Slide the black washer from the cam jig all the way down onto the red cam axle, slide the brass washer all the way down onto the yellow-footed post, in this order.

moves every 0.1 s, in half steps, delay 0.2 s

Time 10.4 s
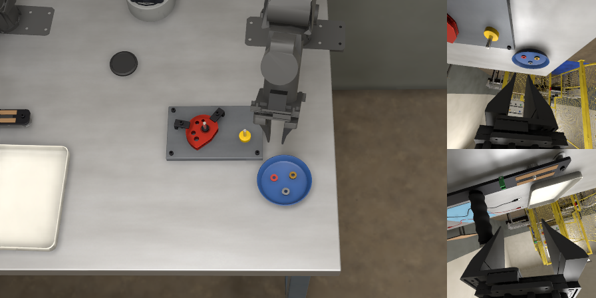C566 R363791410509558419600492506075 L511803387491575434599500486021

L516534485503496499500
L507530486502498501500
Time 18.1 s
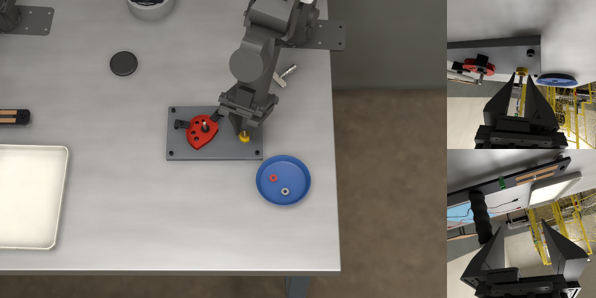C566 R363791410509558419600492506075 L495814396474575439592500460024

hold
L502482501
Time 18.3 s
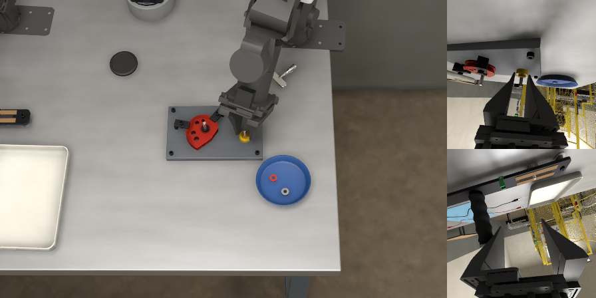C566 R363791410509558419600492506075 L495814396473575440592501460024

L502458501
L501432503498500499500
L502416505
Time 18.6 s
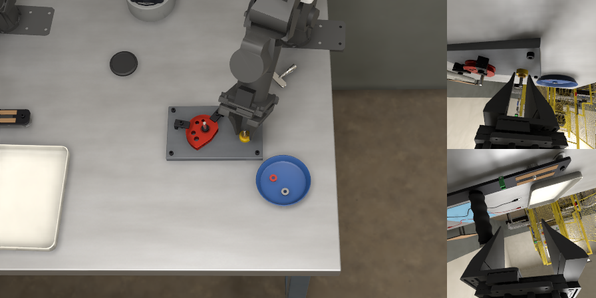C566 R363791410509558419600492506075 L495814396473575440592501460024

L507412511
L508416518
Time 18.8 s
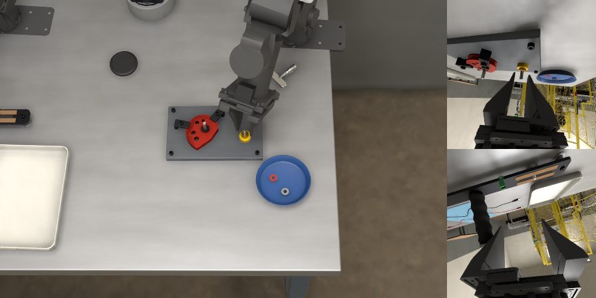C566 R363791410509558419600492506075 L495809397473576440592500460024

L506432519
L507450515
